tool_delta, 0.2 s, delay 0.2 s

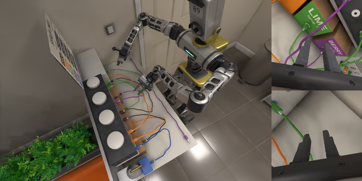R -265 860 837, -50 86 11, 14 -5 99, 27. L -78 758 454, -71 65 -26, -67 -53 51, 27. Base. Camera 1821, -10 85 52, 99 12 0

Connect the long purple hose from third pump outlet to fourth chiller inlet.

R463535499483498531500 L501400472531512488500 B500500500
